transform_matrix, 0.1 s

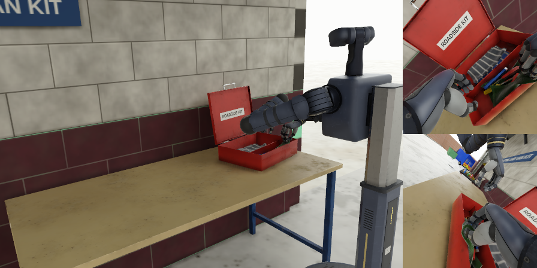R 530 -133 126, 3 39 -92, 6 92 39, 1, tips 15 42 122, 20 58 125, 4 57 125, -12 53 122, -28 55 109. L 531 41 218, 3 2 -100, -100 -2 -3, 28, tips 15 -26 124, 21 -69 125, 4 -69 125, -12 -69 121, -28 -71 109. Base. Camera -775 1375 697, 80 -54 -25, -56 -82 -4
right matrix: -0.998 0.062 0.028 0.530 0.068 0.919 0.388 -0.133 -0.002 0.389 -0.921 0.126; gripper: 0.001; thumb: 0.015 0.042 0.122; index: 0.020 0.058 0.125; middle: 0.004 0.057 0.125; ring: -0.012 0.053 0.122; little: -0.028 0.055 0.109
left matrix: 0.023 -0.999 0.029 0.531 -1.000 -0.022 0.019 0.041 -0.018 -0.029 -0.999 0.218; gripper: 0.028; thumb: 0.015 -0.026 0.124; index: 0.021 -0.069 0.125; middle: 0.004 -0.069 0.125; ring: -0.012 -0.069 0.121; little: -0.028 -0.071 0.109
base: 0.000 0.000 0.000

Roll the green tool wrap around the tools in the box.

right matrix: -0.998 0.062 0.027 0.530 0.068 0.919 0.388 -0.133 -0.001 0.389 -0.921 0.126; gripper: 0.000; thumb: 0.017 0.052 0.119; index: 0.020 0.050 0.122; middle: 0.004 0.053 0.123; ring: -0.012 0.052 0.122
left matrix: -0.023 -0.996 0.089 0.548 -0.999 0.027 0.044 0.035 -0.046 -0.088 -0.995 0.194; thumb: 0.015 -0.025 0.124; index: 0.021 -0.068 0.125; middle: 0.004 -0.068 0.125; ring: -0.012 -0.069 0.122
